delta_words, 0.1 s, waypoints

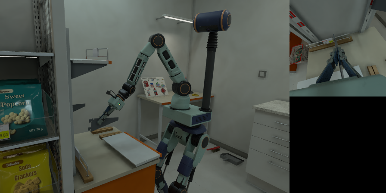R -265 388 1076, -59 69 -42, -58 0 82, 2. Base. Camera 585, 1 20 98, 100 -3 0

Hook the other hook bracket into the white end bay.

R right 6 up 23 near 50 tipnear 1 tipleft 1 close 2 B500500500
